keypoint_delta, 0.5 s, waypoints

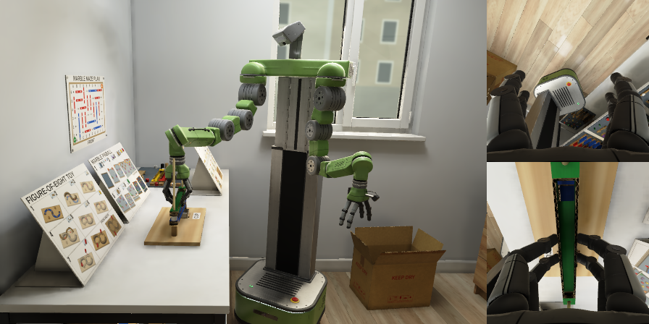R -242 466 1348, 1 100 5, -100 1 -5, 23, tips 18 -20 146, 18 19 146, -18 19 146, -18 -20 146. L 500 561 1432, 0 100 0, -78 0 -62, 126, tips 18 74 147, 18 -74 147, -18 -74 147, -18 74 147. Base. Camera 1350, 1 22 98, 100 -4 0

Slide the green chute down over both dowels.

R500500500523500501478500499t500490501i500510500m500510500r500489500 L500500500 B500500500
